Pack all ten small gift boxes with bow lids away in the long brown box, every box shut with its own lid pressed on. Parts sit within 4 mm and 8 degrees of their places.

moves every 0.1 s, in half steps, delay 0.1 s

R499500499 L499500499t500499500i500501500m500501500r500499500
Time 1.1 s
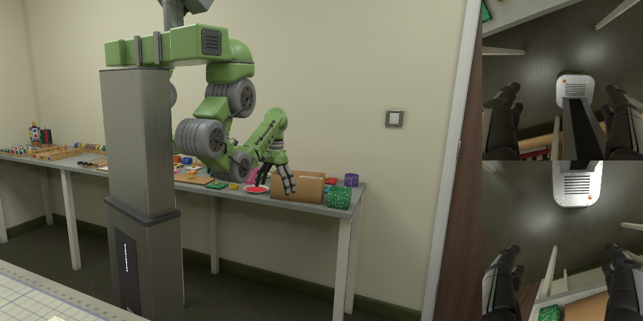C513 R533588551500600500431500572126t518426647i518574647m482574647r482426647e493553491 L482588602500600500569500428126t518574647i518426647m482426647r482574647e423553561

R506500494501504499500t500506500i500494500m500494500r500506500 L503500506500496500500t500494500i500506500m500506500r500494500
R517498489503510497500t500512500i500489500m500489500r500511500 L508500517500488500500t500488500i500512500m500512500r500488500
R538496479504522493500t500511500i500489500m500489500r500511500 L519502540499472501500t500489500i500511500m500511500r500489500
R563496470509536489500t500509499i500490499m500490499r500510499 L532500564497454503500t500491500i500511500m500511500r500489500
R585496459512550483500t500506500i500489500m500489500r500511500 L541498585494440503500t500494500i500511500m500511500r500489500
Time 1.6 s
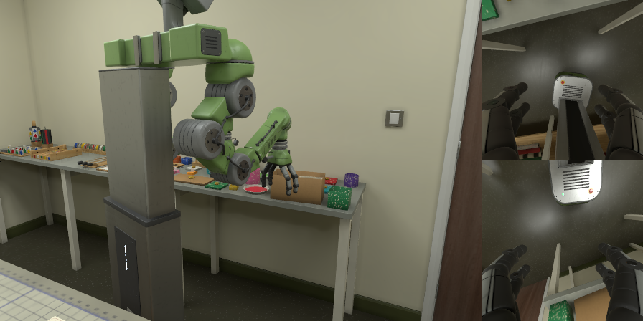C513 R539587548504600502439500580108t518438647i518562647m482562647r482438647e493554491 L485588608499600499579500439107t518562647i518439647m482439647r482562647e426553564

R604496449512560478500t500505500i500489500m500489500r500511500e503528503 L547498600494428503500t500495500i500511500m500511500r500489500
R612496444507566473500t500505500i500488500m500488500r500512500e510524507 L545500607496420501500t500495500i500511500m500511500r500489500e543492547
R614496442506570472500t500507500i500489500m500489500r500511500 L541502605494418500500t500493500i500511500m500511500r500489500
R603494445502564473500t500508500i500489500m500489500r500511500 L535504602494418500500t500492500i500511500m500511500r500489500
R588494453499556476500t500508500i500488500m500488500r500512500e520514512 L530504599496418499500t500492500i500511500m500511500r500489500e544500580
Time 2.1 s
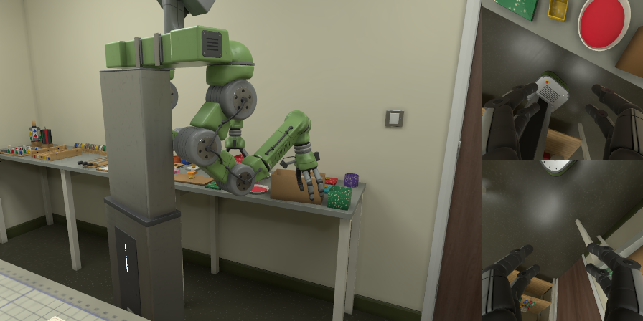C513 R567587534526597503492499600080t518448647i518545647m482545647r482455647e495563493 L496589633500600491600501501080t518551647i518455647m482455647r482545647e444548582

R566496467497542480500t500509500i500488500m500488500r500512500e511498506 L521510594496418496500t500491500i500512500m500512500r500488500e529498570
R540496478499528487500t500509500i500488500m500488500r500512500 L513512588496418496500t500491500i500512500m500512500r500488500
R519496488499514493500t500509500i500490500m500490500r500510500 L506514584497418494500t500492500i500511500m500511500r500489500
Rt500511500i500494500m500494500r500506500 L500516581497418494500t500489500i500506500m500506500r500494500
Rt500512500i500496500m500496500r500504500e501498501 L495520575497418491500t500488500i500504500m500504500r500496500e497518542
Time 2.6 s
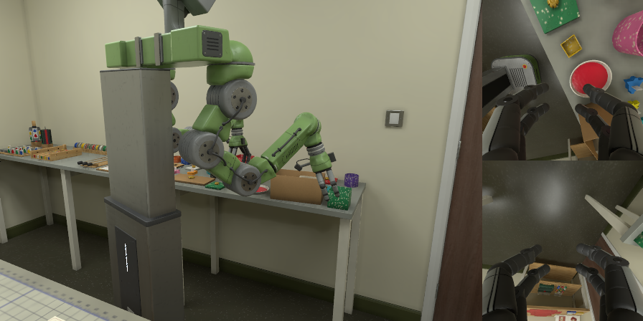C513 R580586527536593493519500598047t518464647i518527647m482527647r482473647e500564495 L501593659510599489568501573047t518536647i518473647m482473647r482527647e452550604

Rt500501499i500497499m500497499r500503499 L488522571497418491500t500499499i500504499m500504499r500496499
Rt500507498i500486496m500486496r500514496 L479524565500418492500t500493498i500514496m500514496r500486496
Rt500504500i500499500m500499500r500501500 L472524558500418492500t500496500i500500499m500500499r500500499
Rt500504501i500503501m500503501r500497501 L465526553502418493500t500493499i500505499m500505499r500495499
Rt500501501 L460526548503420492500t500498501i500493502m500493502r500507502
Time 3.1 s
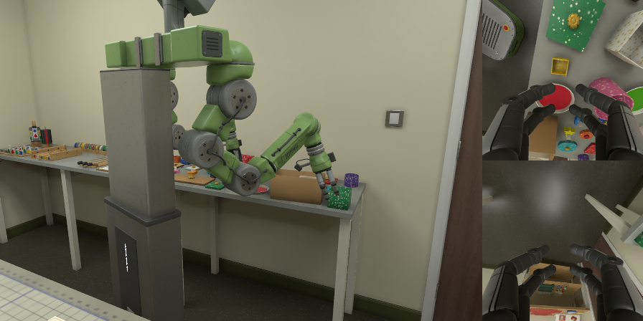C513 R580586528537593493519500598031t518473646i518521646m482521646r482479646e500564495 L497598675521598497508501600031t518527646i518480645m482480645r482520645e449555610

Rt500501500 L453524540503420492500
L444524535503418492500
L436520529504418493500
L432518522506420494500
L426516516507420496500
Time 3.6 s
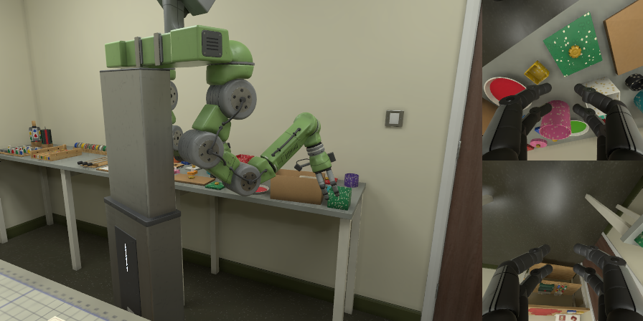C513 R580586528537593493519500598035t518474646i518525647m482525647r482475647e500564495 L483605686522596517439500580034t518525647i518475647m482475647r482525647e442564607

L421514510507418496500
L415512502507418496500
L410510496506418497500
L411508492507426499500
L417506489506434500500
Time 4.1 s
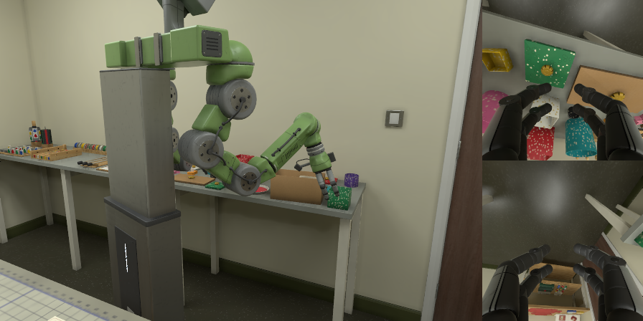C513 R580586528537593493519500598035t518474646i518525647m482525647r482475647e500564495 L460608688507594533402501519034t518525647i518475647m482475647r482525647e435572597

L435504488504450501500
L456502490504466501500
L476500493501482501500
hold
hold
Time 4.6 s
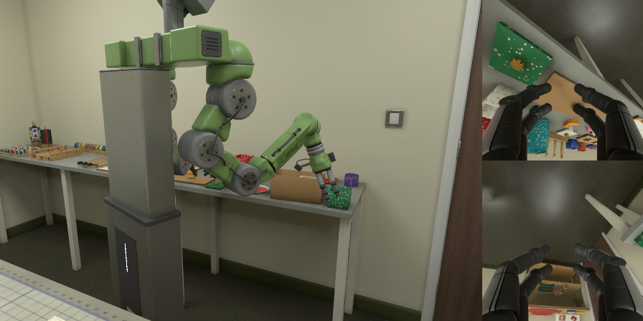C513 R580586528537593493519500598035t518474646i518525647m482525647r482475647e500564495 L447609686495593537401500485034t518525647i518475647m482475647r482525647e432575592

L501500499500500500500
hold
L500498497
R499498496
hold
hold
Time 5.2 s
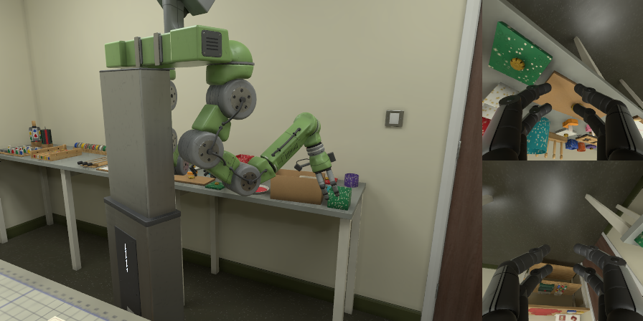C513 R580586527537593493519500598035t518474646i518525647m482525647r482475647e500564495 L448609686494593537401500485034t518525647i518475647m482475647r482525647e432575592

R500500497
B503502504
B512509514
B524518528
B535527541
